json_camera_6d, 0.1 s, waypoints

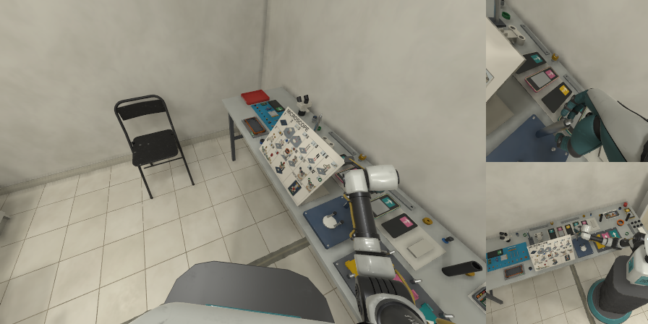R 479 116 715, 0 65 76, 79 -46 40, 30, tips 16 24 124, 24 70 125, 6 70 125, -10 41 63, -22 39 56. Base. Camera 783, 0 -65 -76
{"arm": {"position": [0.479, 0.116, 0.715], "rotation": [-0.607, -0.602, 0.519, 0.795, -0.460, 0.396], "gripper": 0.030, "thumb": [0.016, 0.024, 0.124], "index": [0.024, 0.070, 0.125], "middle": [0.006, 0.070, 0.125], "ring": [-0.010, 0.041, 0.063], "little": [-0.022, 0.039, 0.056]}, "base": [0.000, 0.000, 0.000]}

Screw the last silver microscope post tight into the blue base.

{"arm": {"position": [0.480, 0.116, 0.714], "rotation": [-0.607, -0.602, 0.519, 0.795, -0.460, 0.396], "gripper": 0.030, "thumb": [0.016, 0.024, 0.124], "index": [0.024, 0.070, 0.125], "middle": [0.006, 0.070, 0.125], "ring": [-0.010, 0.041, 0.065], "little": [-0.022, 0.039, 0.059]}, "base": [0.000, 0.000, 0.000]}
